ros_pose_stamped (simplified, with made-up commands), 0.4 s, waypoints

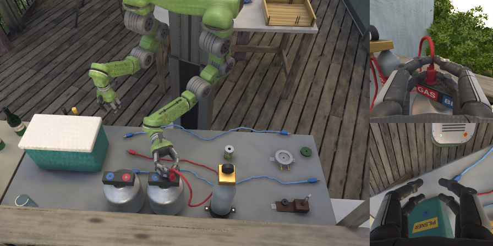R 395 -233 947, 0 0 -100, 0 100 0, 30, tips 18 -23 147, 18 22 147, -18 22 147, -18 -22 147. L 638 251 1065, 68 73 2, 73 -68 3, 1, tips 18 11 145, 18 -6 144, -18 -14 145, -18 15 145. Base. Camera 1093 540 2033, -56 -28 -78, -44 90 -1
right_pose: {position: {x: 0.3952, y: -0.2327, z: 0.9471}, orientation: {x: 0.000, y: -1.000, z: 0.000, w: 0.001}}
right_gripper: {position: 0.0298}
right_thumb: {thumb_x: 0.0184, thumb_y: -0.0234, thumb_z: 0.1467}
right_index: {index_x: 0.0184, index_y: 0.0224, index_z: 0.1466}
right_middle: {middle_x: -0.0184, middle_y: 0.0224, middle_z: 0.1466}
right_ring: {ring_x: -0.0184, ring_y: -0.0224, ring_z: 0.1466}
left_pose: {position: {x: 0.6381, y: 0.2511, z: 1.0646}, orientation: {x: -0.637, y: -0.289, z: -0.658, w: 0.278}}
left_gripper: {position: 0.0011}
left_thumb: {thumb_x: 0.0185, thumb_y: 0.0110, thumb_z: 0.1451}
left_index: {index_x: 0.0184, index_y: -0.0061, index_z: 0.1436}
left_middle: {middle_x: -0.0184, middle_y: -0.0141, middle_z: 0.1454}
left_ring: {ring_x: -0.0184, ring_y: 0.0154, ring_z: 0.1448}
base: {forward: 0.0000, left: 0.0000, turn_left: 0.000}

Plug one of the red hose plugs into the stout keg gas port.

right_pose: {position: {x: 0.3951, y: -0.2328, z: 0.9470}, orientation: {x: 0.000, y: -1.000, z: 0.000, w: 0.001}}
right_gripper: {position: 0.0301}
right_thumb: {thumb_x: 0.0184, thumb_y: -0.0234, thumb_z: 0.1468}
right_index: {index_x: 0.0184, index_y: 0.0231, index_z: 0.1471}
right_middle: {middle_x: -0.0184, middle_y: 0.0231, middle_z: 0.1471}
right_ring: {ring_x: -0.0184, ring_y: -0.0231, ring_z: 0.1471}
left_pose: {position: {x: 0.6379, y: 0.2510, z: 1.0650}, orientation: {x: -0.636, y: -0.287, z: -0.659, w: 0.279}}
left_gripper: {position: 0.0324}
left_thumb: {thumb_x: 0.0184, thumb_y: 0.0253, thumb_z: 0.1469}
left_index: {index_x: 0.0184, index_y: -0.0258, index_z: 0.1474}
left_middle: {middle_x: -0.0184, middle_y: -0.0242, middle_z: 0.1467}
left_ring: {ring_x: -0.0184, ring_y: 0.0239, ring_z: 0.1471}
base: {forward: -0.0001, left: 0.0000, turn_left: 0.000}
